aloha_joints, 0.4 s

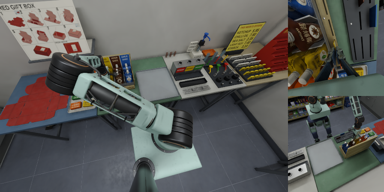R joints -62 63 -46 87 -127 -51 88, 513 301 83, 5 0 -100, -100 -1 -5, 3. Torso joints 438. Base. Camera -15 121 757, 49 -10 -87, -20 -98 0
[-1.084, 1.097, -0.799, 1.526, -2.221, -0.882, 1.540, 0.02, 0.438, 0.000, 0.000, 0.000]

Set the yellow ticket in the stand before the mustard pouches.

[-1.078, 1.112, -0.790, 1.520, -2.212, -0.871, 1.536, 0.00, 0.438, 0.000, 0.000, 0.000]
